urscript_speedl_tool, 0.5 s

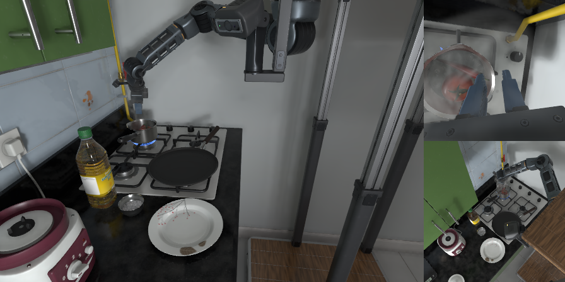R -353 385 1096, -17 91 38, -14 -40 91, 26. Camera 1424, -1 46 89, 100 2 0

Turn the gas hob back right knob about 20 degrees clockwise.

speedl(in_tool([-0.012, 0.017, 0.002, -0.14, 0.05, 0.70]), a=5)
rq_move(183)
